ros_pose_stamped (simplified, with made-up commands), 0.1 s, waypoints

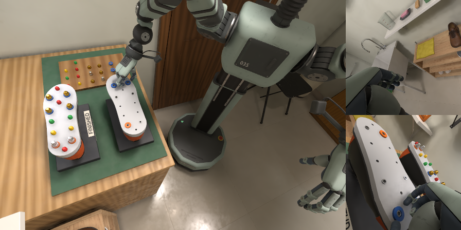R 342 -440 174, 0 0 -100, 94 -33 0, 20, tips 14 17 91, 14 62 92, 6 37 58, -8 34 53. L 546 136 379, 0 0 -100, -100 0 0, 81, tips 13 10 103, 18 -89 104, 3 -89 105, -11 -90 102. Base. Camera 750 -158 737, -53 -8 -84, -38 91 15
right_pose: {position: {x: 0.3423, y: -0.4395, z: 0.1744}, orientation: {x: -0.816, y: -0.578, z: 0.000, w: 0.002}}
right_gripper: {position: 0.0201}
right_thumb: {thumb_x: 0.0135, thumb_y: 0.0167, thumb_z: 0.0908}
right_index: {index_x: 0.0137, index_y: 0.0616, index_z: 0.0916}
right_middle: {middle_x: 0.0055, middle_y: 0.0372, middle_z: 0.0579}
right_ring: {ring_x: -0.0082, ring_y: 0.0339, ring_z: 0.0528}
left_pose: {position: {x: 0.5456, y: 0.1356, z: 0.3795}, orientation: {x: 0.707, y: -0.707, z: -0.001, w: 0.000}}
left_gripper: {position: 0.0806}
left_thumb: {thumb_x: 0.0126, thumb_y: 0.0103, thumb_z: 0.1033}
left_index: {index_x: 0.0178, index_y: -0.0890, index_z: 0.1043}
left_middle: {middle_x: 0.0033, middle_y: -0.0895, middle_z: 0.1053}
left_ring: {ring_x: -0.0106, ring_y: -0.0901, ring_z: 0.1021}
base: {forward: 0.0000, left: 0.0000, turn_left: 0.000}

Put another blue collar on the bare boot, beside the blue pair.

right_pose: {position: {x: 0.3423, y: -0.4395, z: 0.1824}, orientation: {x: -0.816, y: -0.579, z: -0.003, w: 0.001}}
right_gripper: {position: 0.0208}
right_index: {index_x: 0.0136, index_y: 0.0624, index_z: 0.0914}
right_middle: {middle_x: 0.0055, middle_y: 0.0370, middle_z: 0.0621}
right_ring: {ring_x: -0.0083, ring_y: 0.0340, ring_z: 0.0545}
left_pose: {position: {x: 0.5452, y: 0.1353, z: 0.3797}, orientation: {x: 0.707, y: -0.707, z: 0.000, w: 0.000}}
base: {forward: -0.0002, left: -0.0004, turn_left: 0.001}
